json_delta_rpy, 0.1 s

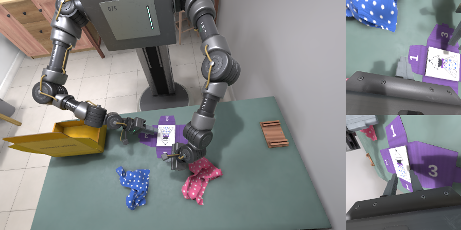R 500 24 45, 6 76 -64, -4 -64 -76, 32. L 650 95 38, -5 -57 -82, -100 7 1, 0. Camera 819 200 813, -47 -9 -88, 3 99 -11

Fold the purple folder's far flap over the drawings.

{"right": {"position": {"x": -1.9, "y": -4.1, "z": 10.0}, "rotation": {"roll": -0.6, "pitch": -1.5, "yaw": 1.5}, "grip": 0.27}, "left": {"position": {"x": -1.7, "y": 0.0, "z": -6.2}, "grip": 0.03}}
